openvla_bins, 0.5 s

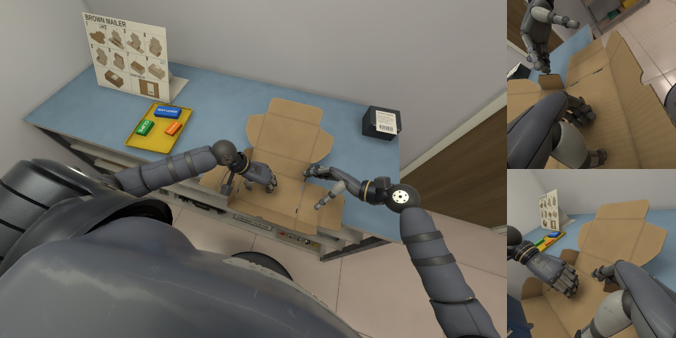R 180 61 608, -82 41 41, -14 -83 54, 96, tips 15 -12 123, 21 104 125, 4 106 125, -12 107 122, -28 104 102. L 20 72 706, 0 50 87, -100 -7 4, 48, tips 14 -15 124, 21 -78 125, 4 -78 125, -12 -79 122, -27 -81 109. Base. Head 26 60. Camera 1464, 0 -50 -87

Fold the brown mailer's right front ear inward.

124 148 106 193 154 131 255 128 128 128 128 128 128 128 128 128 128 128 128 128 128 128 128 128 128 128 128 128 143 128 129 128 128 128 128 128 128 128 128 128 128 128 128 128 128 128 128 128 128
